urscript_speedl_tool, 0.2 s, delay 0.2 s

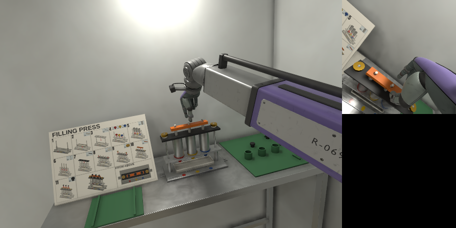R 38 255 758, 0 100 1, -22 -1 98, 19, tips 15 21 122, 15 74 123, 6 36 85, -9 32 78, -18 33 70. Base. Camera 1366, -4 29 96, 99 14 0

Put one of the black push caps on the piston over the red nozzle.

speedl(in_tool([0.000, 0.000, 0.000, 0.00, 0.00, 0.00]), a=5)
rq_move(9)
set_thumb([0.000, -0.066, -0.008])
set_index([0.015, 0.052, -0.015])
set_middle([-0.001, 0.190, 0.056])
set_ring([0.000, 0.000, 0.000])
set_little([0.000, 0.000, 0.000])
set_base([0.000, 0.000, 0.00])
